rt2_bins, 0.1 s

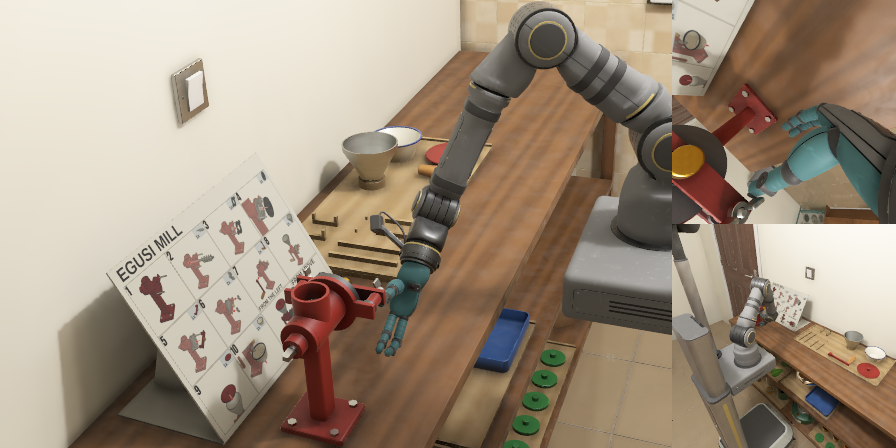R 406 348 112, 1 100 0, 7 0 -100, 75, tips 15 -4 105, 18 83 105, 3 84 105. Base. Camera -59 1409 909, 39 -79 -47, -91 -41 -8

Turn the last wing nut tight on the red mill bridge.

0 126 128 129 128 128 128 20 128 128 128 128 128 128 128 128 128 128 128 128
